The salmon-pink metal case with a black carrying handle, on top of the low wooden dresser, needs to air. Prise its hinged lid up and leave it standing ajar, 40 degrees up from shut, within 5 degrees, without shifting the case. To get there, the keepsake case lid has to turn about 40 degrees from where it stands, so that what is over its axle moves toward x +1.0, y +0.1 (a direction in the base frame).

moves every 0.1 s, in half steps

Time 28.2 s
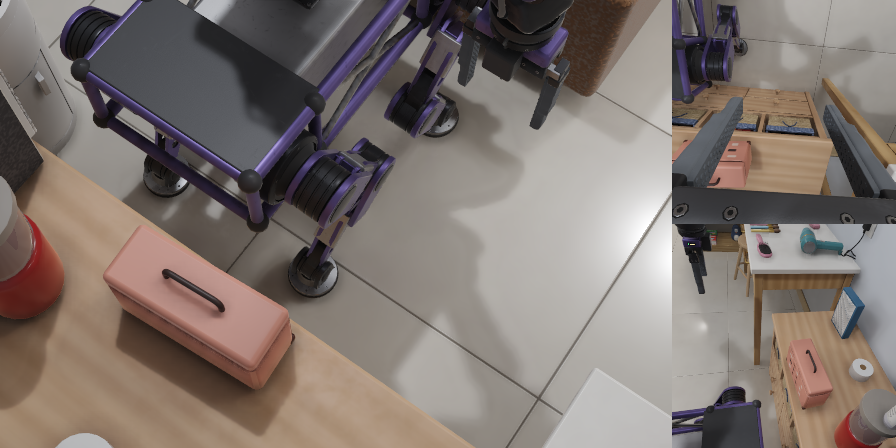C568 R540747387500600500581500442080e502622438

hold
R489502495498508500500
R471504486494520499494
R452506478490530497500
R435510472488534497493
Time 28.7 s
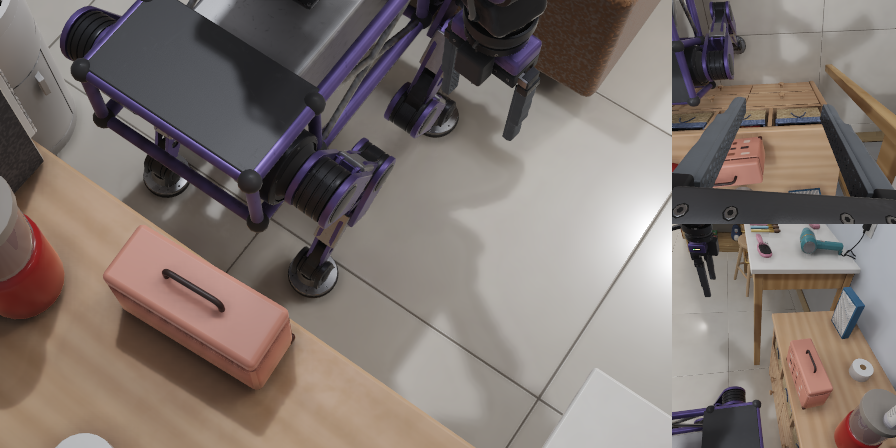C568 R532748384501600495571495429068e501621439

R421514468488536499500
R418518466488538499491
R416518465488538497500
R414520465488536497490
R414524465488536499500
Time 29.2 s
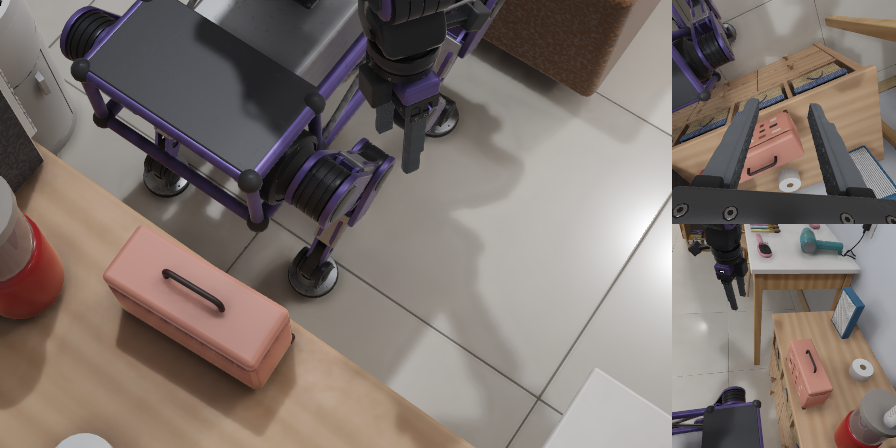C568 R509753375500599484542485411048e496620438

R416526465488538499491
R416528465488538499500
R415528467488536499492
R417530468488536499500
R418532466486538498495
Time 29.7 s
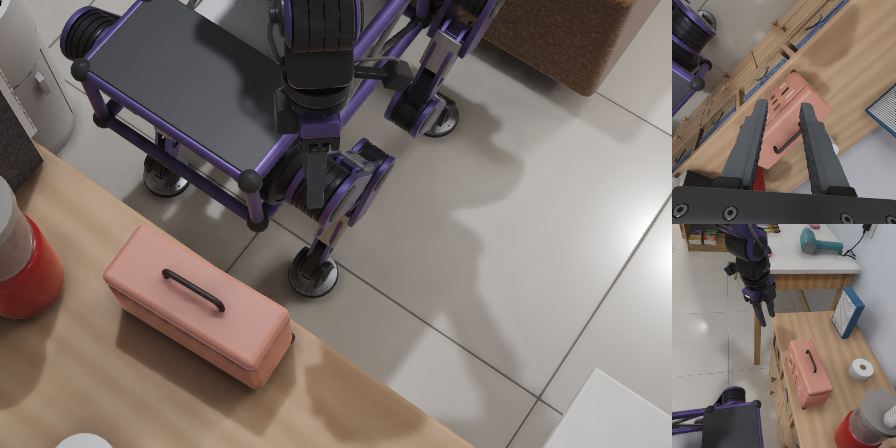C568 R486761367494596474509475404026e493624430

R418534466486538496500
R419536468488536497500
R422540466488536499500
R424544466488538499500
R429544469488536499500
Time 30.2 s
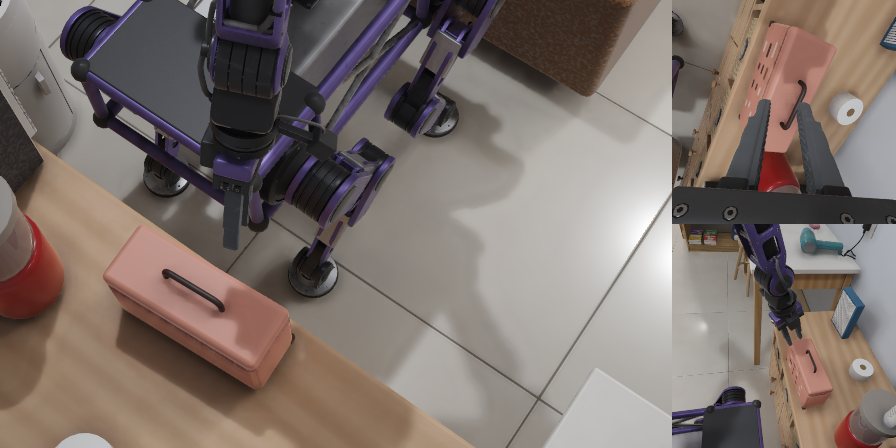C568 R464771358485593467475465410026e487632417

R437544472488536499497
R455540476488534499497
R470534480490530497500
R485522488492522499500
hold
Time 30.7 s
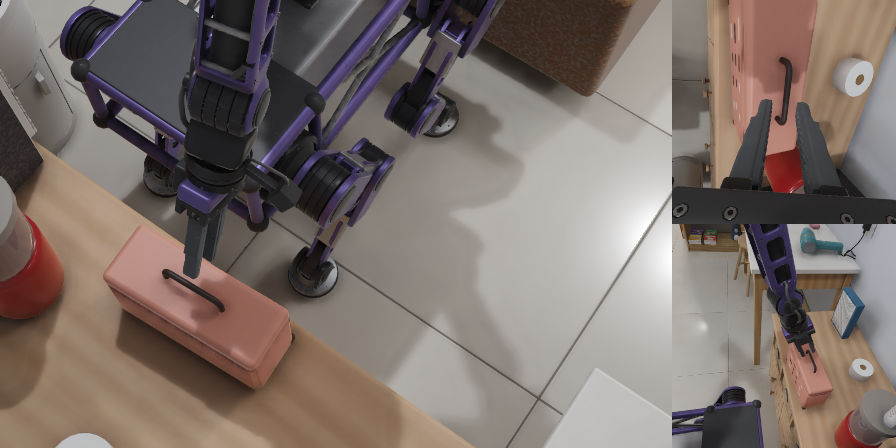C568 R455780353478591464453458423023e485641408

R500500500
hold
hold
hold
R493516491500500498500
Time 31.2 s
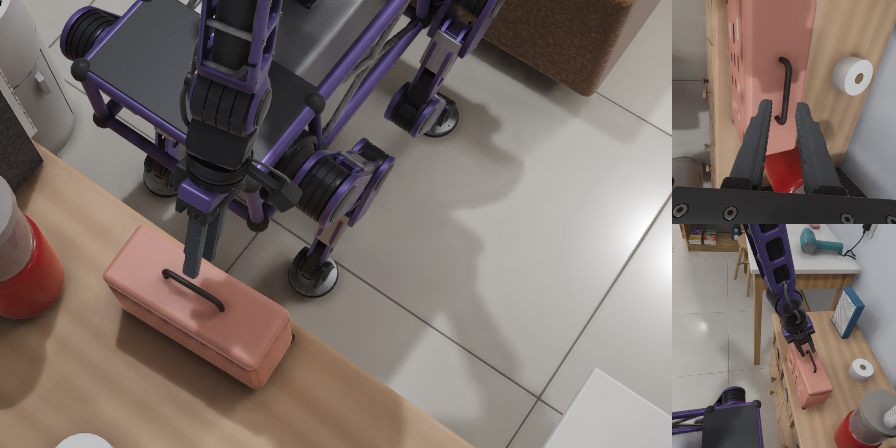C568 R455780353478590464453457423023e486642408

R484532480
R481542475
R488542480
R492532487
R493518489
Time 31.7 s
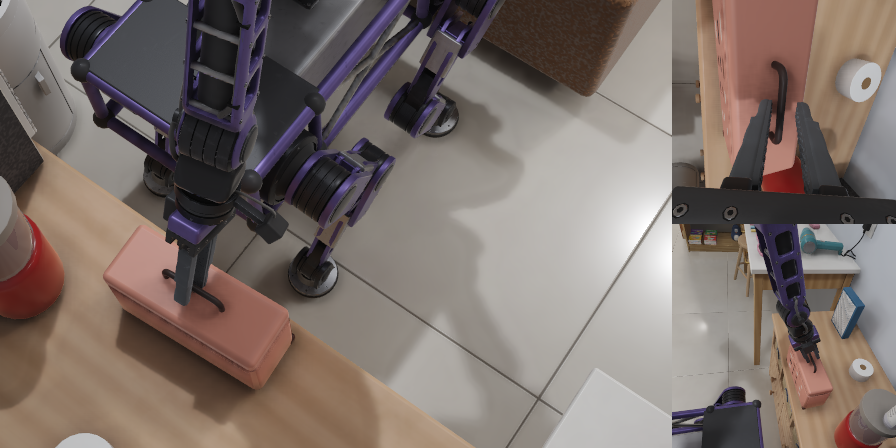C568 R451790348478591464452458423023e481650401

R495504491
R495494489
R495488489
R494486487
R492484487
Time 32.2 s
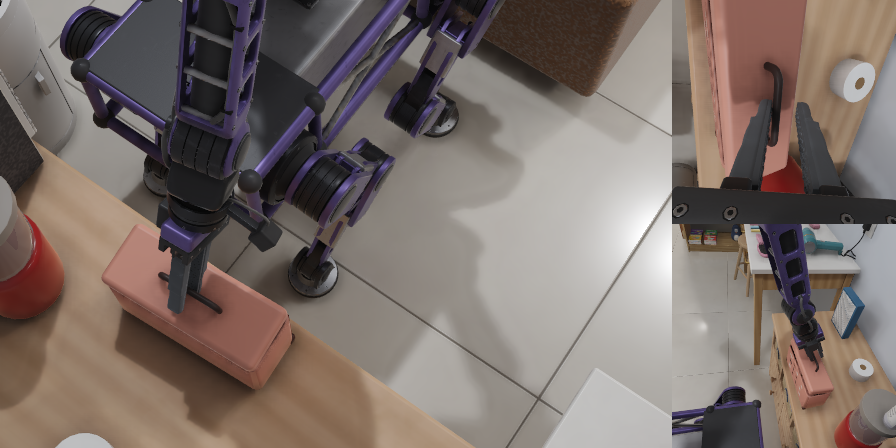C568 R450788345478591464452458423023e480650401

R492486487
R492488485
R490490485
R492490485
R492492485
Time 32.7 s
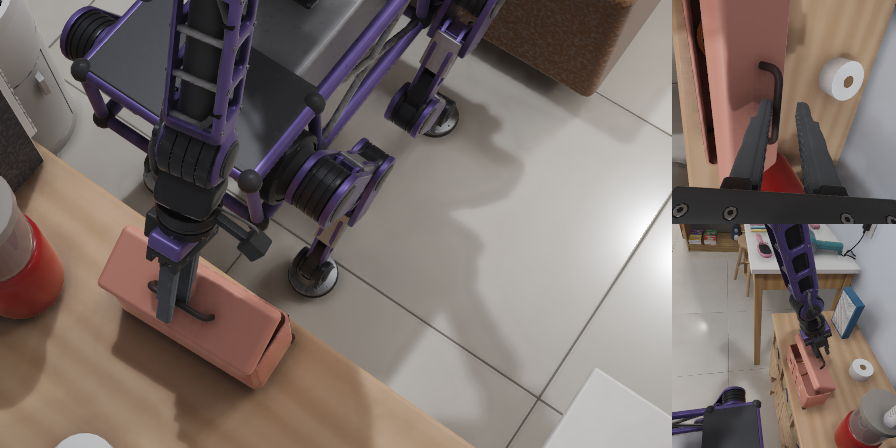C568 R447785341478591464452458423023e479649401

R494494487
R491496489
R493498491
R497498496
hold
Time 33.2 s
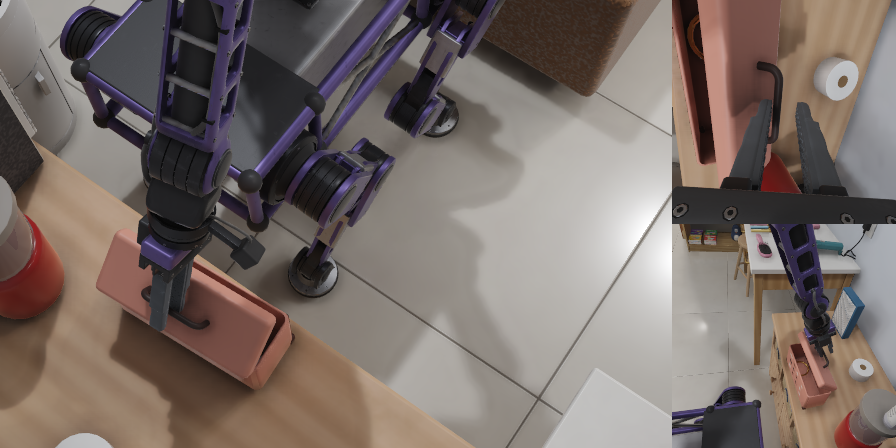C568 R446784339478591464452458423023e479650401

hold
hold
R503490506
R508476515
R515454524
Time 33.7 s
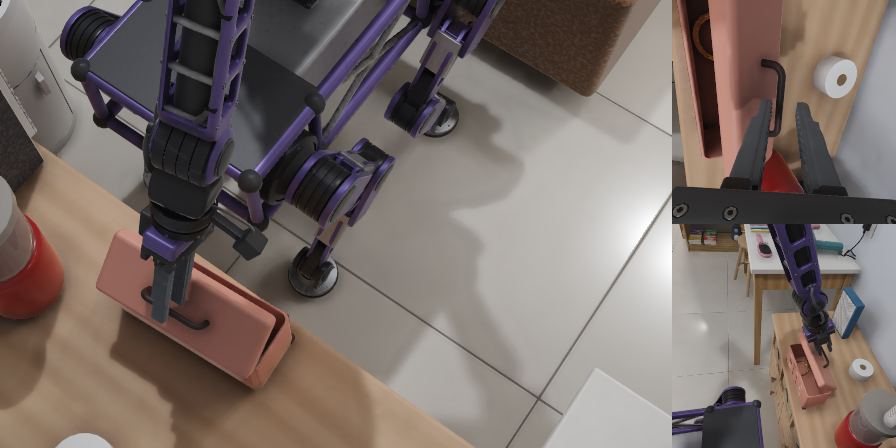C568 R447780341478591464452458423023e479647403

R518434530500500500540
R520418535500500500540
R520412537500500500540
R518424532502500500539
R513444524
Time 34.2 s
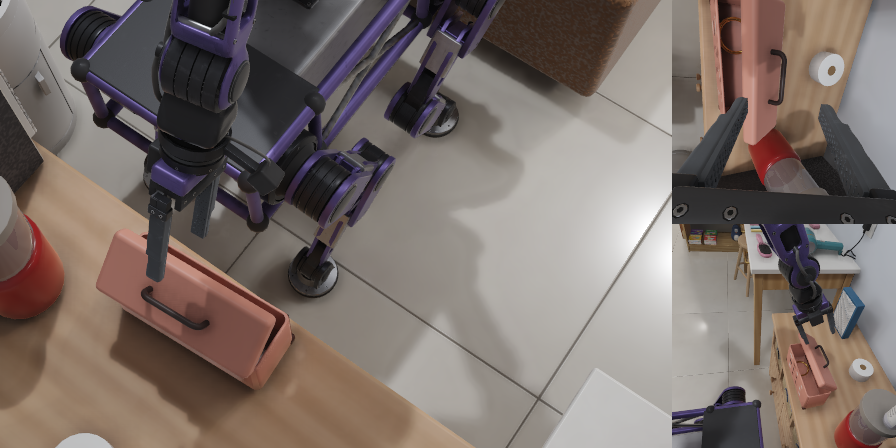C568 R452760350478591464452458423077e487631418

R507472511
R502490502
R500500500
hold
hold
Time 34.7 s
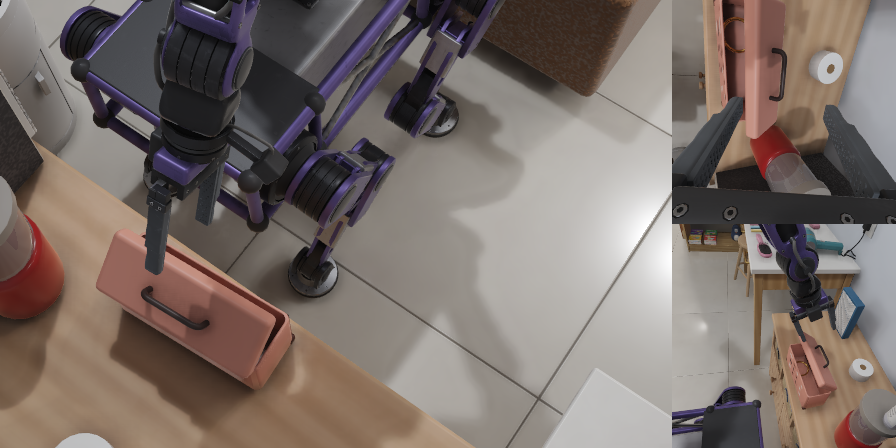C568 R453757351478591464452458423080e489629421

hold
hold
hold
hold
hold
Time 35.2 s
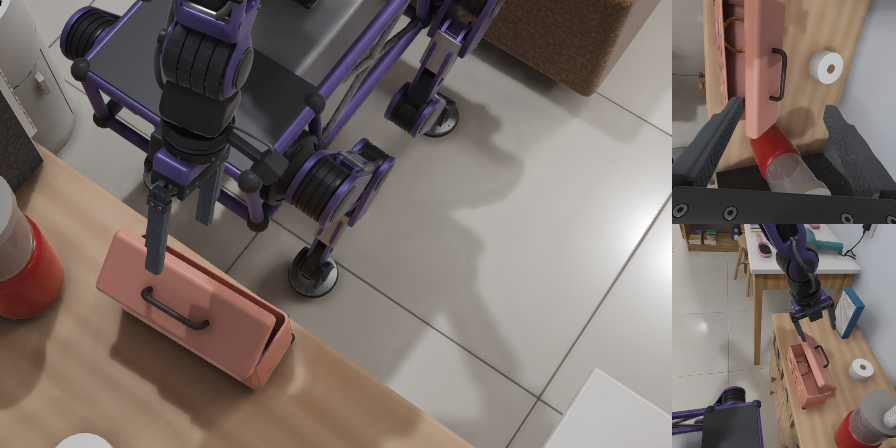C568 R453757351478591464452458423080e489629421

hold
hold
hold
hold
hold
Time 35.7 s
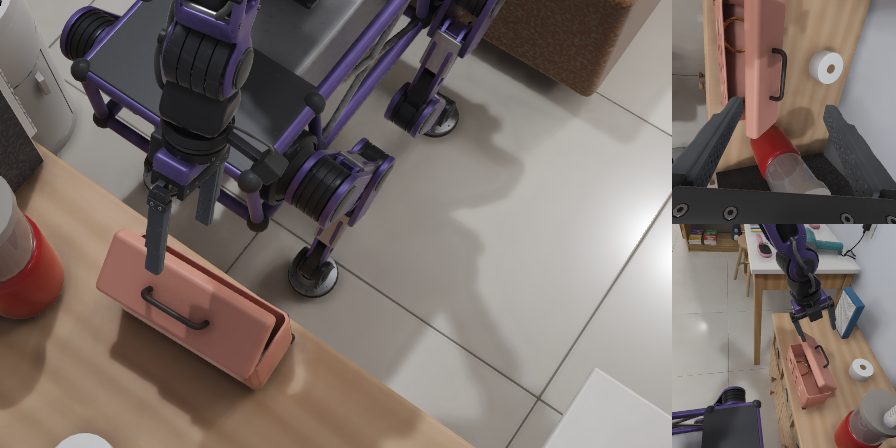C568 R453757351478591464452458423080e489629421

hold
hold
hold
hold
hold
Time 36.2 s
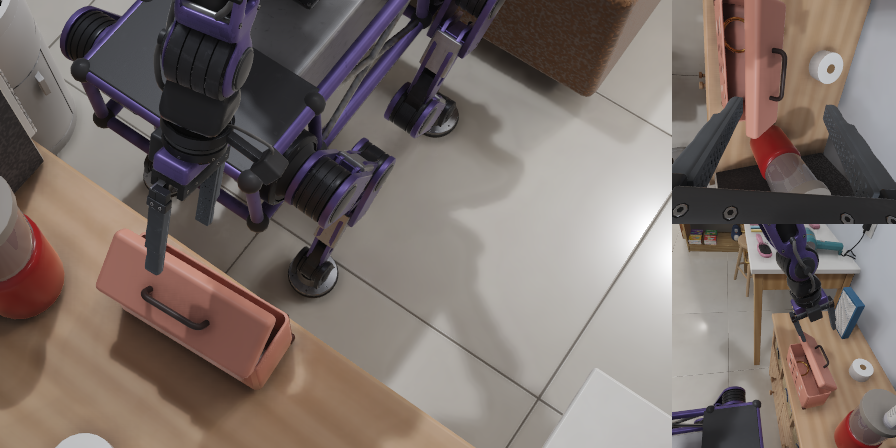C568 R453757351478591464452458423080e489629421

done
